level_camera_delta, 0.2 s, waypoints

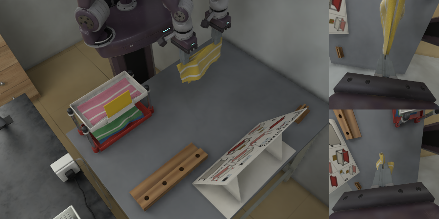R 18 793 833, 1 100 0, -64 1 77, 2. L 150 793 938, 0 100 -1, -65 1 76, 3. Base. Camera 1122, -6 80 60, 100 8 0

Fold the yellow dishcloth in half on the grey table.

R494493508501500501501 L494493509501500501503 B500500500
